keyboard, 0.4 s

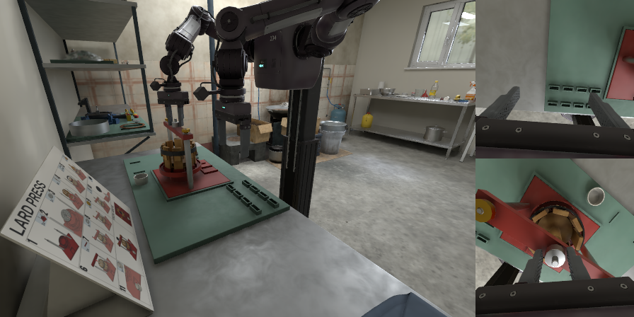R -247 183 863, 0 100 0, -95 0 32, 38. L -15 186 572, 0 100 0, -51 0 86, 110. Base. Camera 451, 0 36 93, 100 0 0

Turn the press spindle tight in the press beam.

R> a1 q14 x38
